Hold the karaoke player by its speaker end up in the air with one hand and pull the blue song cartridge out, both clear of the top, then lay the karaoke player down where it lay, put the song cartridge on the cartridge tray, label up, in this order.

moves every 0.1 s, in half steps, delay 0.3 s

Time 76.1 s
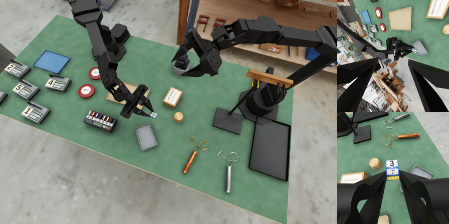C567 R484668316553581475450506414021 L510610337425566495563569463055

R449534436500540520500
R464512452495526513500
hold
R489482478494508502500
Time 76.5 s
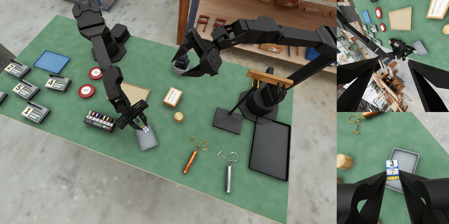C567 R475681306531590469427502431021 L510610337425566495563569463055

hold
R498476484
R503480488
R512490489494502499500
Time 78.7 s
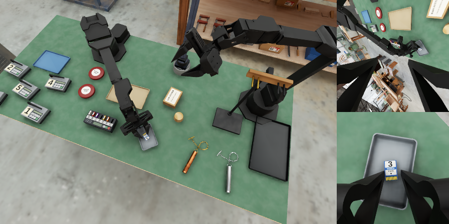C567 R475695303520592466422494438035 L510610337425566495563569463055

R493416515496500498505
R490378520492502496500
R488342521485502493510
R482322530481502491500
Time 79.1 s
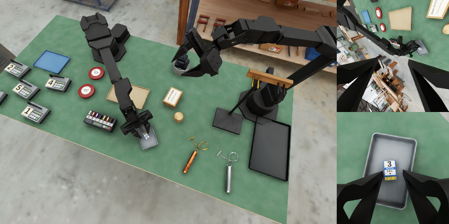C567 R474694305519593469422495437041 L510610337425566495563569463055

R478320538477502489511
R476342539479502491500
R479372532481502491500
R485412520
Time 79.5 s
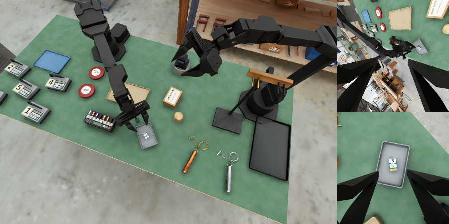C567 R472675309521591464422494438059 L510610337425566495563569463055

R490440510
R494456502
hold
hold
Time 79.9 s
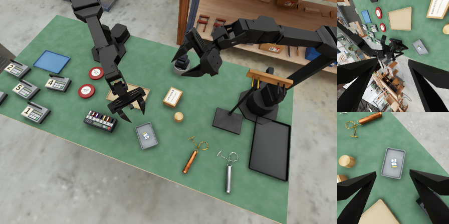C567 R470663314523588460422492438060 L510610337425566495563569463055

hold
hold
hold
hold
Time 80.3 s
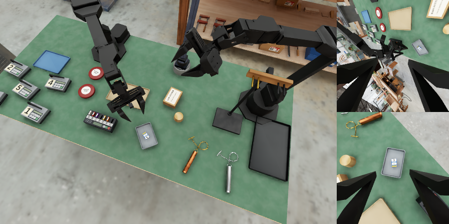C567 R470663314523588460422492438060 L510610337425566495563569463055

hold
hold
hold
hold
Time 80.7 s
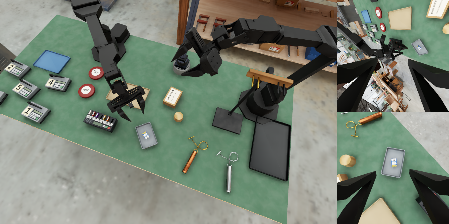C567 R470663314523588460422492438060 L510610337425566495563569463055

done
